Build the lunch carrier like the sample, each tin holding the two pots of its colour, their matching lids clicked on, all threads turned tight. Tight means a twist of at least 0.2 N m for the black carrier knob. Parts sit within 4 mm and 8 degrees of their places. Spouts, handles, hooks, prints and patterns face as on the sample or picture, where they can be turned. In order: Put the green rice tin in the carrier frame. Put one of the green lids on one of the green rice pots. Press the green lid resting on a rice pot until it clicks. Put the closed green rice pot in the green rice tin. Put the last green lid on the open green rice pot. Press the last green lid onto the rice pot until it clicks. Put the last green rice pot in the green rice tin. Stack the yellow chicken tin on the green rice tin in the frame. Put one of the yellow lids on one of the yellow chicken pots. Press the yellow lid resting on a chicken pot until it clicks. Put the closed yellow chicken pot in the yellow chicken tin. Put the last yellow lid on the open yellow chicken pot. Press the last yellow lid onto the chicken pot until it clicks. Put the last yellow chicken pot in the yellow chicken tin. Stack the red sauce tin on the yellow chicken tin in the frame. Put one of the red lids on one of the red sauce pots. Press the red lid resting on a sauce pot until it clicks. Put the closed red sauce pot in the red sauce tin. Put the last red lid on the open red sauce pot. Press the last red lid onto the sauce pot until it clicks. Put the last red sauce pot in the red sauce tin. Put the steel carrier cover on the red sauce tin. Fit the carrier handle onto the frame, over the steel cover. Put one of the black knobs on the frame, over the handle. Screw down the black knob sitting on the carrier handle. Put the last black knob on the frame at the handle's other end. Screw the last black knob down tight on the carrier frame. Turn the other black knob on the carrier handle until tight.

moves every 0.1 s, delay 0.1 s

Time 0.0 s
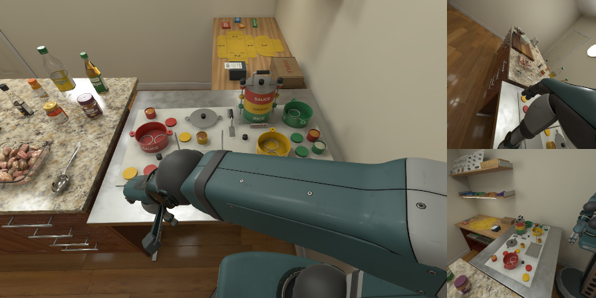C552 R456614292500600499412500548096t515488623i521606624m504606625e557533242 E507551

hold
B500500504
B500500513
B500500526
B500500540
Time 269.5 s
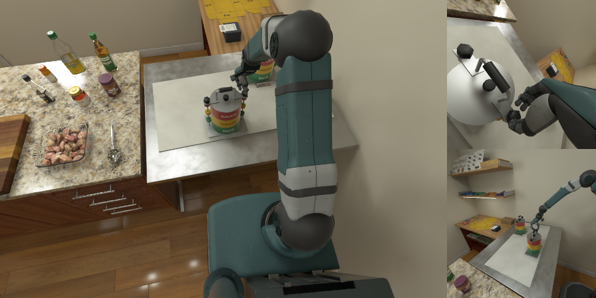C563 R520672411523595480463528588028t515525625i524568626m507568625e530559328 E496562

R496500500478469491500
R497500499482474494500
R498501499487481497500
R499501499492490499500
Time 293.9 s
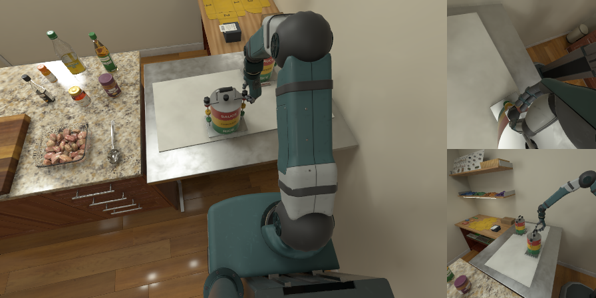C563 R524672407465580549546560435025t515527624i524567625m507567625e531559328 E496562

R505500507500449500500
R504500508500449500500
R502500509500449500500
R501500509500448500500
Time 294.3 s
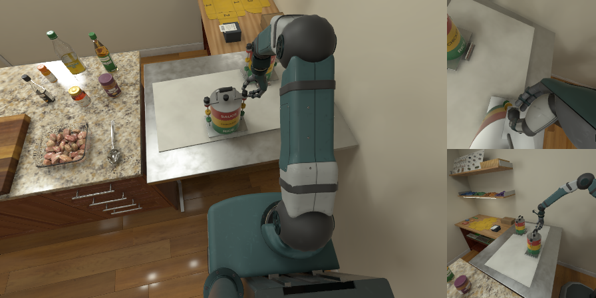C563 R525672409441580513578560482025t515527624i524567625m507567625e534562330 E496562

R499500510501447500500
R497500509501446500500
R495500508500446500500
R493500507500445500500
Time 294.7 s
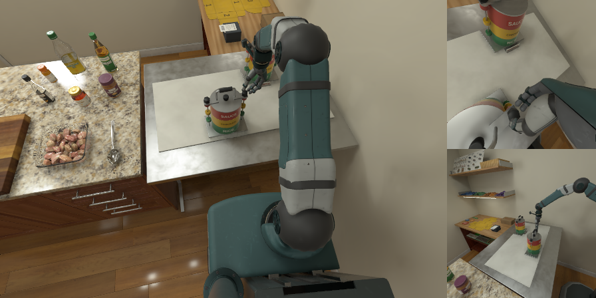C563 R524672411448580470569560540025t515527624i524567625m507567625e535568334 E496562

R492500506500444500500
R491500505500443500500
R490500503500443500500
R490500501501442500500
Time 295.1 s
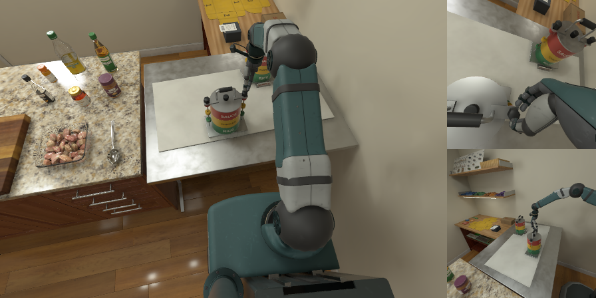C563 R522672412485580441520561577025t515527624i524567625m507567625e533575338 E496562

R490500498500442500500
R491500496500442500500
R491500494500442500500
R493500493500446500500t500504500i500496500m500495500
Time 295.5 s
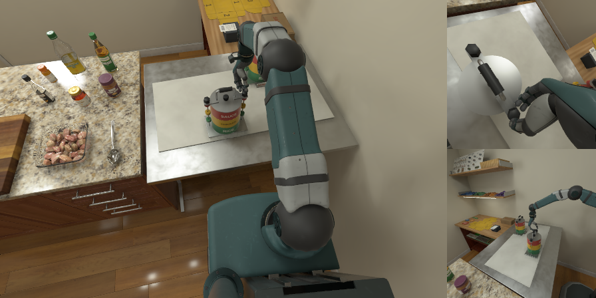C563 R520672412533580450456560567025t515527624i524567625m507567625e529579340 E496562

R497502494500465500500
R502503497500490500500t500504500i500496500m500495500
R506503501500521500500t500504500i500496500m500495500
R508502504500544500500i500496500m500499500
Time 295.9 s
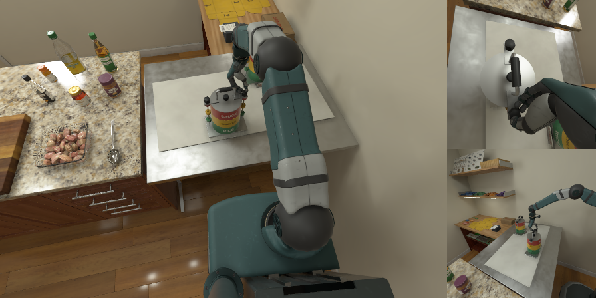C563 R520673410549580465435560547017t515531624i524563625m507563626e526577338 E496562

R509501504500556500500t500503500i500496500
R510500502499559500500t500502499i500499499m499496498
R511500501500560500500t501504499i499499499m499494498
R511500499500559500500
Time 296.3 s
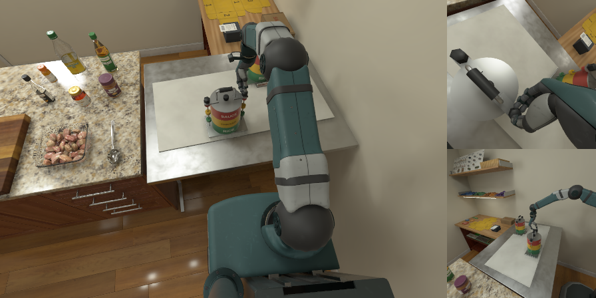C563 R521673411511580441485560578013t515534624i524561625m507564626e530578339 E496562

R510500497500559500500
R509499495500558500500
R507500494500557500500
R505500493500557500500
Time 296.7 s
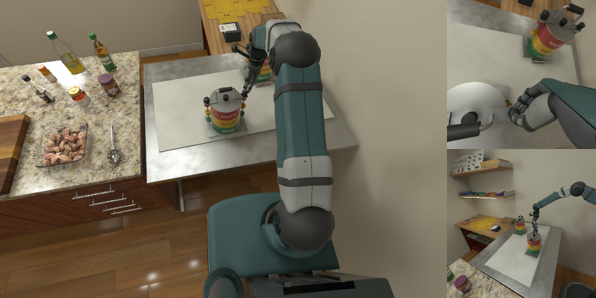C563 R523673411465580452547560565010t516537623i523561625m506562626e534573337 E496562

R504500491499556500500
R502500491499555500500
R500500491499555500500
R498499491500554500500
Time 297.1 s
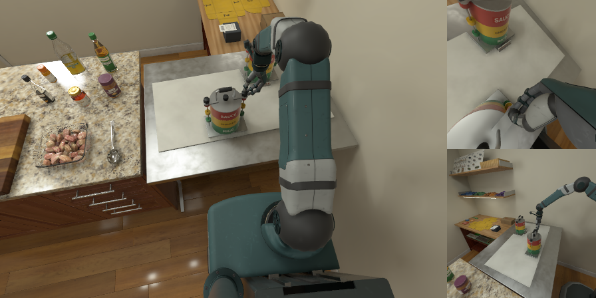C563 R524674410441580490579560514009t516537623i523561625m506562626e535567333 E496562

R497500491500553500500
R496500492500552500500
R494500494500552500500
R493500495499552500500
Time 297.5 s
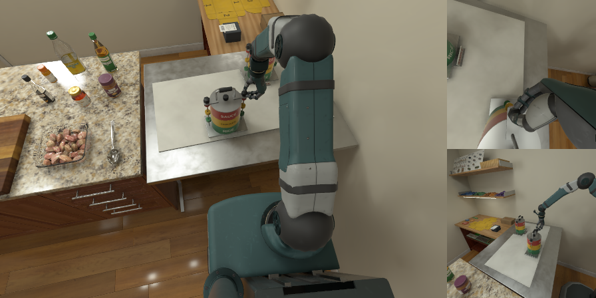C563 R524674408449580533567560457009t516537623i523561625m506562626e533561330 E496562

R492499497500552500500
R493499498500548500500
R495498498500531500500t500498500i500501500m500498499
R499497498500513500500t499493501i500504500m500502499
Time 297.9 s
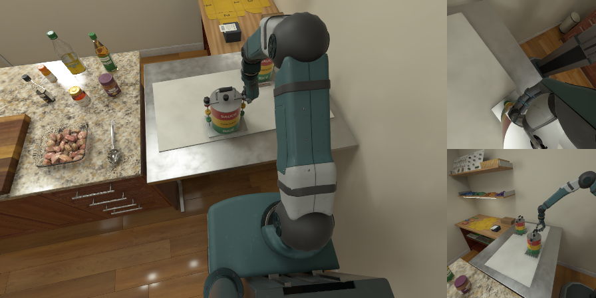C563 R522673407480580557526560424010t516537623i523561625m506562626e530560329 E496562

R501497498t499490501i500505500m500505499
R502498499500501500500i500505500
R501499500
hold
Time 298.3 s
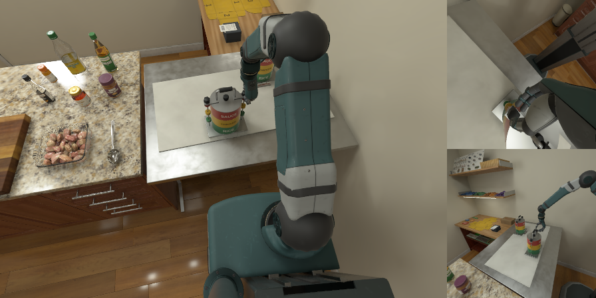C563 R523672406484580558522560423024t515528624i523567625m506566625e529559328 E496562

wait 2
R500500500
R499501500
hold
R499500500
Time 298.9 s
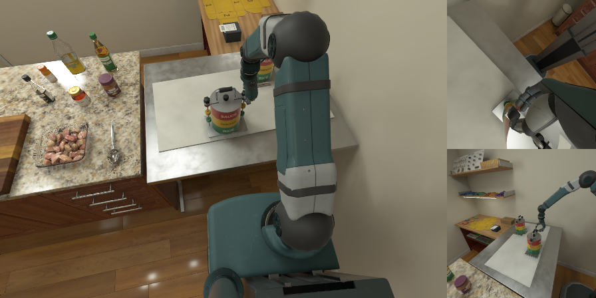C563 R523673406484580558522560423025t515527624i524568625m506567625e529559328 E496562

hold
hold
R503500501500481500500
R506501503500461500500
R508501505500451500500
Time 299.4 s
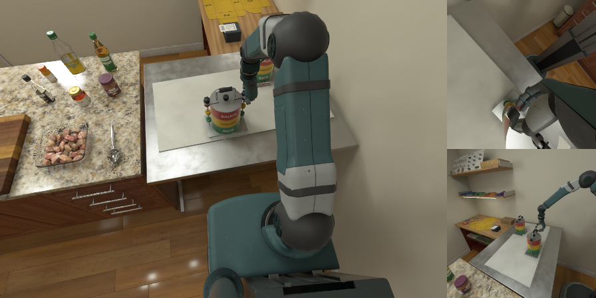C563 R522673406479580556528560425025t515527624i524568625m506567625e530559328 E496562

R508500507500450500500
R506500507500449500500
R504500508500449500500
R502500509500449500500
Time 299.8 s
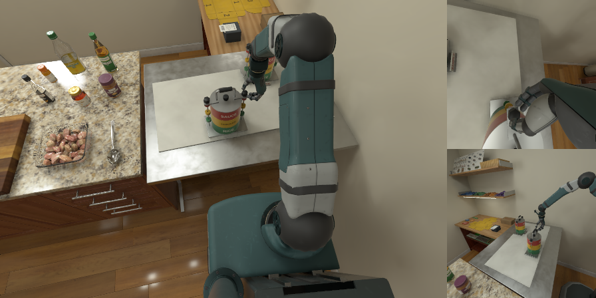C563 R524673408447580529570560461025t515527624i524568625m506567625e533561330 E496562

R501500509500448500500
R499500509500447500500
R497500509500446500500
R495500508501445500500
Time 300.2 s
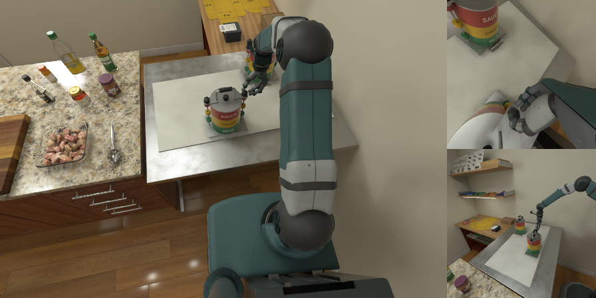C563 R524673410441580486578560518025t515527624i524568625m506567625e535566333 E496562

R493500507501445500500
R492500506500444500500
R491500505500443500500
R490500503500443500500
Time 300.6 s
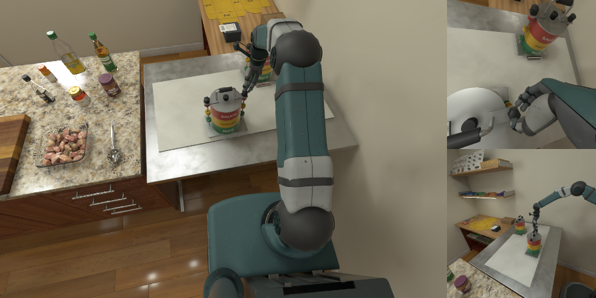C563 R523673412469580448542560568025t515527624i524568625m506567625e534574338 E496562

R490500501500442500500
R490500498500442500500
R490500496500442500500
R491499494500442500500
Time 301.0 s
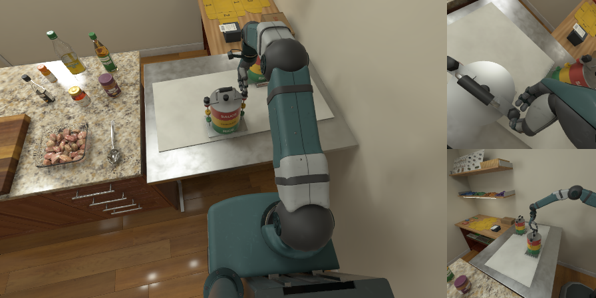C563 R521673412516580442479560577025t515527624i524568625m506567625e530579340 E496562

R493500493500446500500t500504500i500496500m500496500
R498502494500465500500i500491500
R502504497500490500500t500504500i500494500
R506502501500521500500t500504500i500496500m500496500
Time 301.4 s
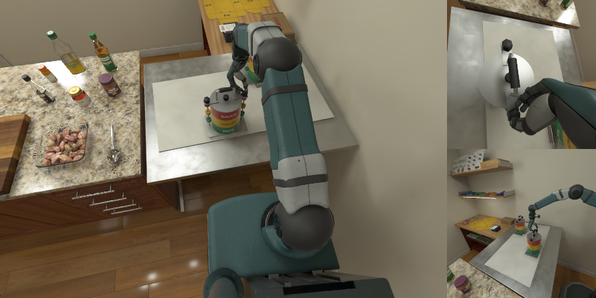C563 R519673411550580466434560545019t515529624i524564625m506564625e526577339 E496562

R507501504500544500500i500501500m500501500
R509501504500556500500t500503500m500501500
R511501503500559500500t501503499i500498499m500498499
R511501501500559500500t501504498i500497499m500496499
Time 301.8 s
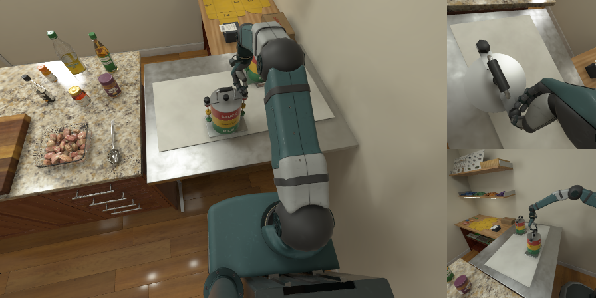C563 R520674411529580447462560570015t515533624i524562625m506565625e529578339 E496562

R510501499500559500500t500503499
R509500497500559500500
R509500495499558500500
R507500493499557500500
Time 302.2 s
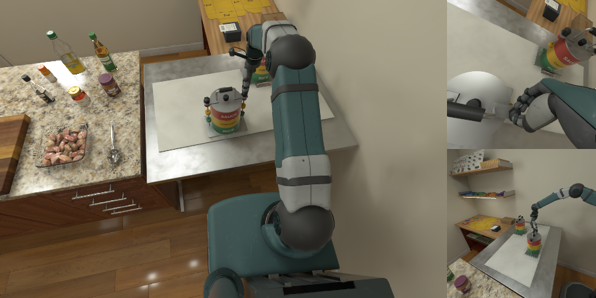C563 R522674411481580443526560576011t516536623i524560624m507565625e533575338 E496562

R505500492500557500500
R504500491500556500500
R502500490499555500500
R500500490499554500500
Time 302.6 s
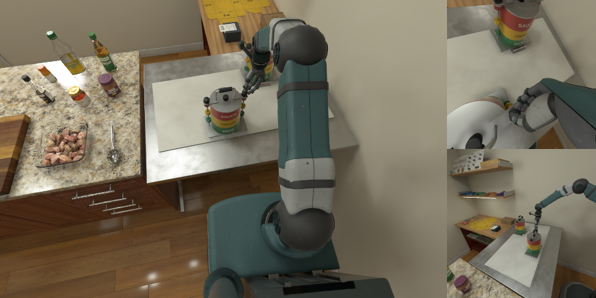C563 R523674410446580474572560535011t515537623i524560624m507565625e535568334 E496562

R498500491500554500500
R497500491500553500500
R495500492499553500500
R494500494499552500500
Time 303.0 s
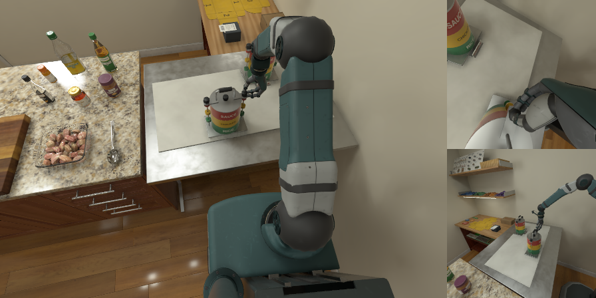C563 R523674409442580518576560477011t515537623i524560624m507565625e533562331 E496562

R493500495500551500500
R492500496500551500500
R492500497500548500500
R495498497500532500500t500497500i500501500m499497499
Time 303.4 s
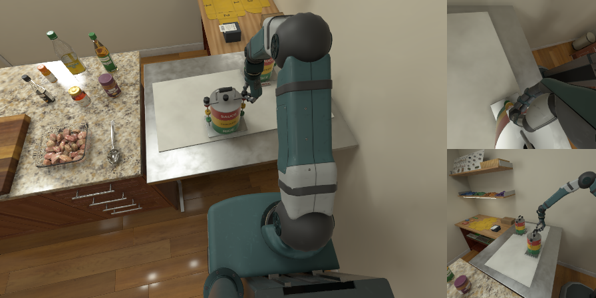C563 R523674407468580551542560432011t515537623i524560625m507565625e530560329 E496562

R499497497t500493501i500504501m500502500
R501497498t500490502i500506501m500505501
Rt500492501i500506501
hold
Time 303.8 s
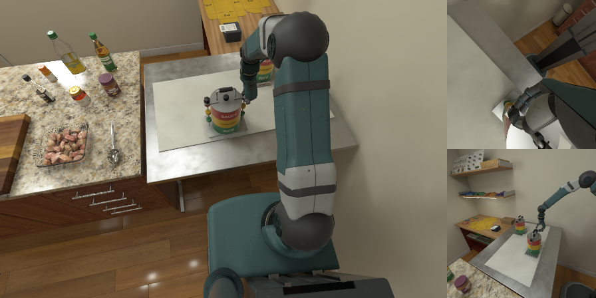C563 R522673406484580558522560423018t515531624i524564625m506565625e529559328 E496562

R500500500
R501500500500498500500
R503500501500484500500
R506500503500469500500
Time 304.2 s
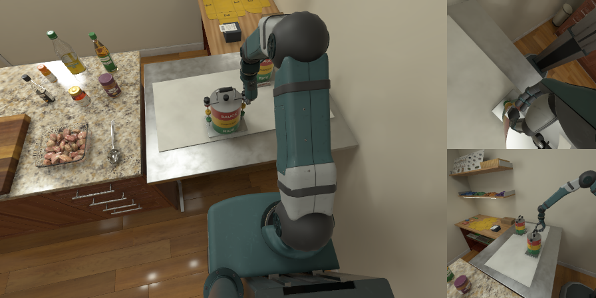C563 R523673406483580558523560424025t515527624i524567626m506567625e529559328 E496562

R507501504500460500500
R506500505500458500500
R504500505500458500500
R503500505500461500500t500505500i500494500m500495500
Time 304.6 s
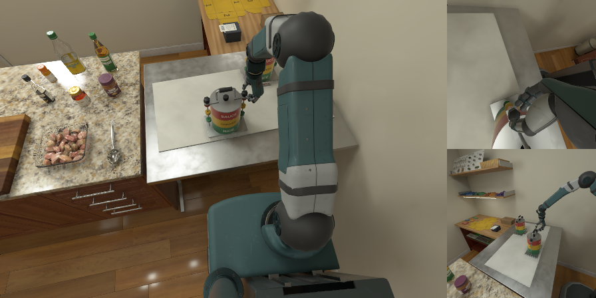C563 R524673407457580542557560444026t515526624i524567626m506567625e532560329 E496562

R500502504500474500500
R498504503500489500500i500493500m500495500
Rt500504500i500495499m500495500
R498501500500503500500i500498499m500499500
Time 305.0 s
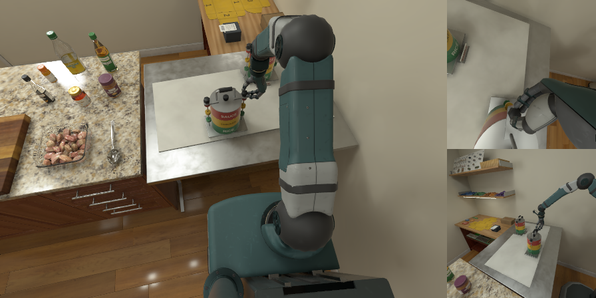C563 R524674408445580523574560469016t515531624i524562626m506563625e533562330 E496562

R497501499500517500500t500501500i499498499
R495501497500532500500t500504498i499495499m500496498
R494500496501541500500
R493500495500543500500t500503499
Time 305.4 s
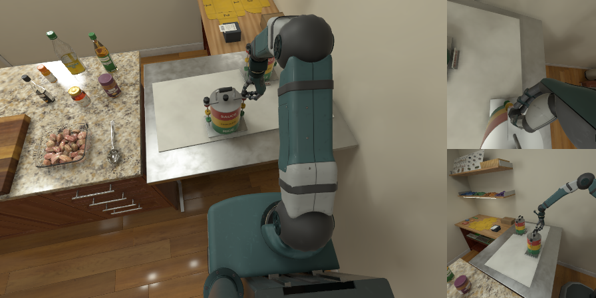C563 R523674408451580534565560454012t515534624i524559625m507563625e532561330 E496562

R492500497500543500500i499497499
R492499498500540500500
R494498498500526500500t500498500i499500499m499498499
R497496497500511500500t500493501i500505500m500502499
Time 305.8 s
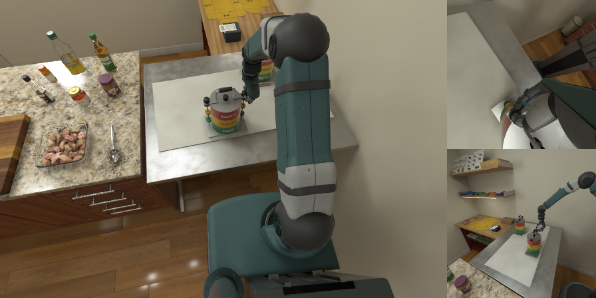C563 R523674407478580556529560425009t515537623i524558625m507563626e529560329 E496562

Rt500490502i500508500m500504500
Ri500507500
hold
R501500500
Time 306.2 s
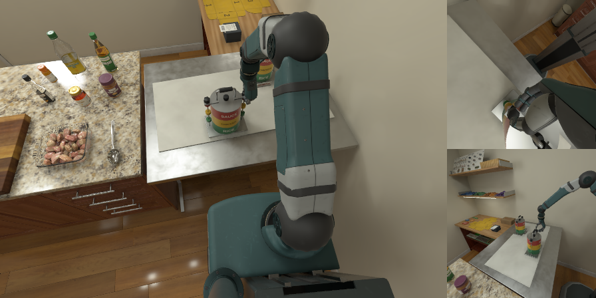C563 R522673406484580558522560423023t515528624i524566625m507566625e529559328 E496562

R501500500m500501500
hold
R502500501500490500500
R505500503500471500500
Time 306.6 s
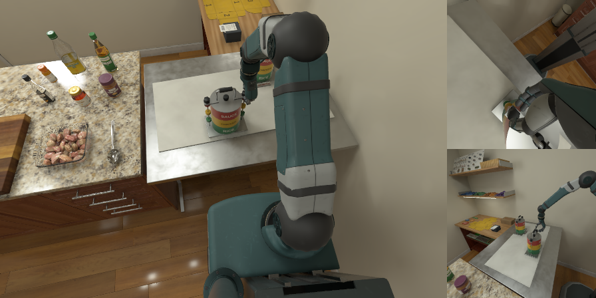C563 R523673406484580558522560423026t515526625i524568625m507567625e529559328 E496562

R508500504500455500500
R508500506500449500500
R504501505500459500500t500506500i500495500m500495500
R499503504500478500500
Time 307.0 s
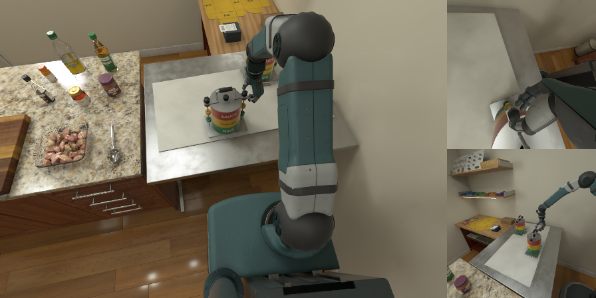C563 R524673407456580541558560445026t515526625i524568625m507567625e532560329 E496562

R496503502t500506500i500495500m500495500
Rt500505500i500495500m500499500
R498500500501512500500t500504499i500499500m500497499
R496500498501531500500t500506498i499498499m500496498
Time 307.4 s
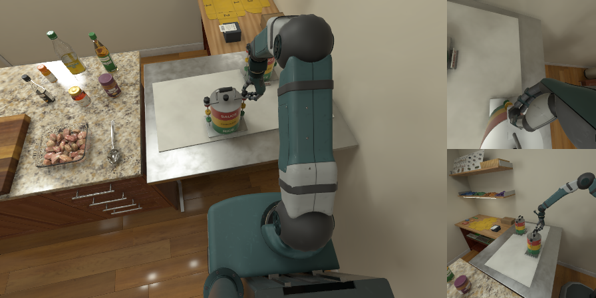C563 R523674408449580531568560457015t515533625i524562626m507564626e533561330 E496562

R494500497500546500500
R492500497500551500500
R494499497500541500500t500501499
R497497497500522500500t500496500i500502500m499500499
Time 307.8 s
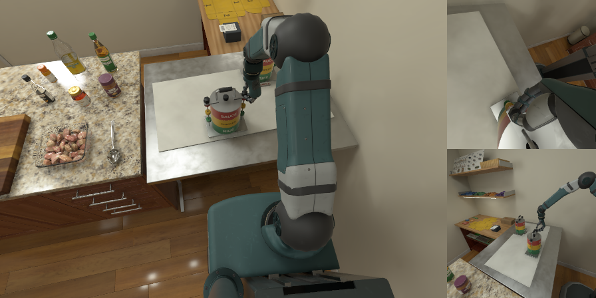C563 R523674407473580553536560429010t515538623i524561625m507564625e530560329 E496562

R499497497500508500500t500490501i500505500m499503500
Rt500489502i500505501m500505501
Rt500492501
Ri500502500
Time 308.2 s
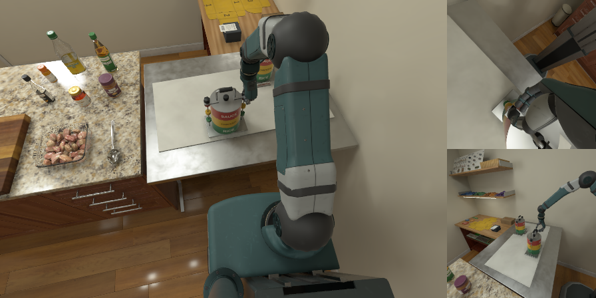C563 R522673406484580558522560423020t515530624i524566625m506566625e529559328 E496562

hold
R501498500501496500500
R502494499502490500500
R504492499503479500500t500496500i500504500m500504500
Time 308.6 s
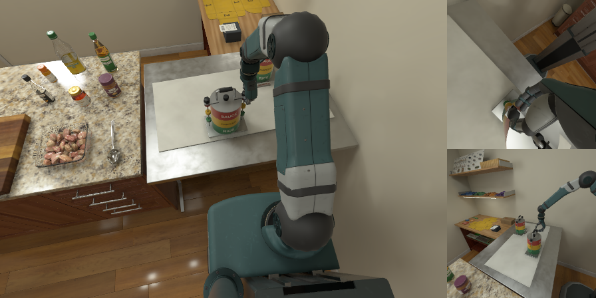C563 R522673406483580558523560424026t515526624i524567625m507567626e529559328 E496562

R506494498505467499500
R507498500507459498500
R507499501507455497500
R506500503507455496500
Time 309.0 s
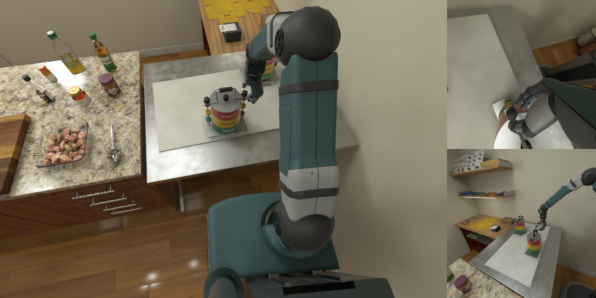C563 R524670406460576551552565444033t515523624i524571625m507571626e532555325 E496562

R505500506508455494500
R503501507509455493500
R503501507509455492500
R501500508508455490500
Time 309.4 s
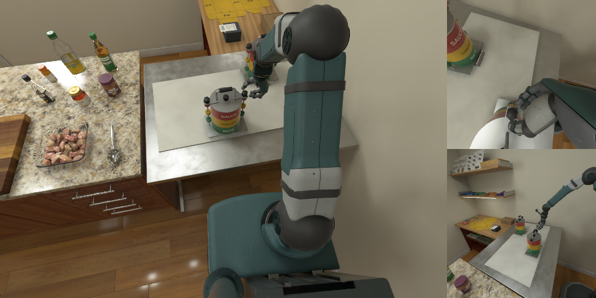C563 R525671407441576526578563494033t515523624i524571625m507571626e535555325 E496562

R500499508508456489500
R498500508508456488500
R497500507508456487500
R495500505508456486500
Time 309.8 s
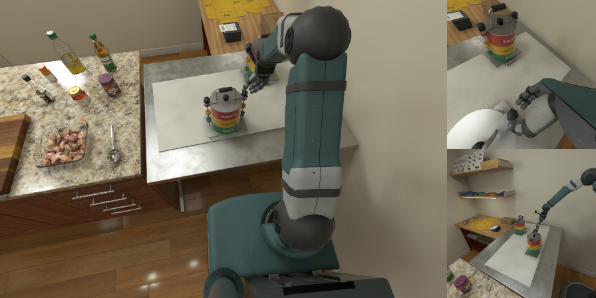C563 R525671409445584498572549549033t515523624i524571625m507571626e536556326 E496562

R494500504508457485500
R492500502508458485500
R491501501508458484500
R490503499508458483500
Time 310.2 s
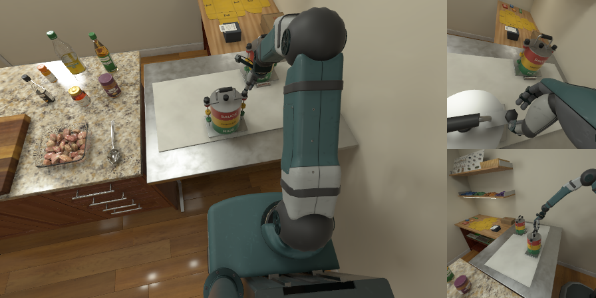C563 R524671410471594481536529588033t515523624i524571625m507571626e534557326 E496562

R490505497508458482500
R491506497507463484500
R493507496506472487500
R496506497504482492500
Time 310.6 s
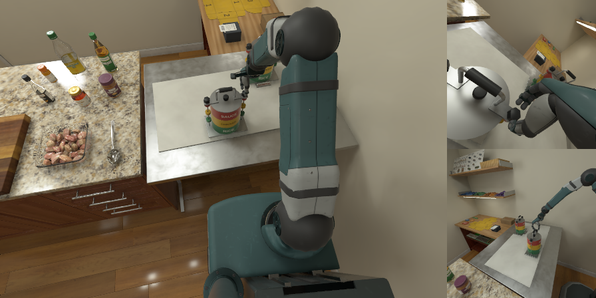C563 R522673410506599484486516598033t515523624i524571625m507571626e532556326 E496562

R498503499502491496500
hold
hold
hold
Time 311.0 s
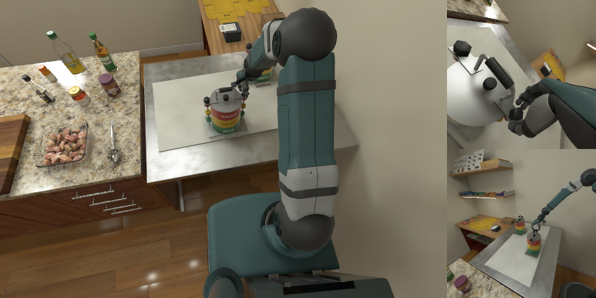C563 R521675409516598490472514595033t515523624i524571625m507571626e531557326 E496562

hold
R500500500500498499500
R500500500500496498500t500506500i500495500m500493500
R500501499i500489500m500489500
R500502499m500494500
